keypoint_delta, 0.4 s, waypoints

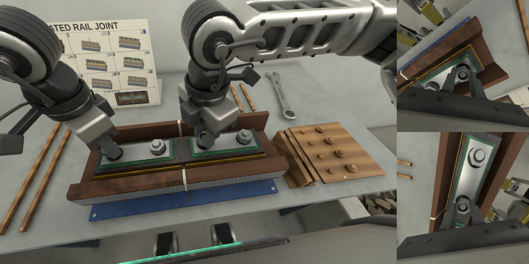R 14 283 202, 0 100 0, 61 0 -80, 29. L -194 283 173, 0 100 0, -79 0 61, 29. Base. Head -8 53. Camera 445, 0 79 61, 100 0 0

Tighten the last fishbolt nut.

R500500500494500509506500491 L500500500491500505509500492 B500500500
